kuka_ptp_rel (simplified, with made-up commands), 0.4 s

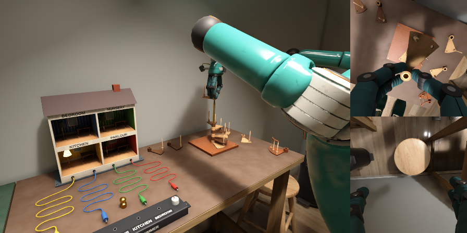R joints 92 95 -56 90 101 -98 -70, 498 -453 957, 0 0 -100, 0 100 0, 126, tips 0 -75 146, 12 74 147, -12 74 147. L joints 141 39 -97 68 -60 91 -16, 562 32 1024, -1 4 -100, 32 -95 -4, 7, tips 0 11 145, 12 -11 146, -12 -15 146. Torso joints 391. Base. Camera -67 642 1183, 81 -51 -29, -54 -84 -2

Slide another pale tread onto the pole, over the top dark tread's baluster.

L: PTP_REL {A1 -1.32, A2 -0.05, A3 -0.34, A4 1.36, A5 -0.78, A6 -1.53, A7 0.85}
L: GRIP(0.0)
L: SET_thumb({thumb_x 0.0, thumb_y 1.1, thumb_z 0.1})
L: SET_index({index_x 0.0, index_y -1.4, index_z 0.4})
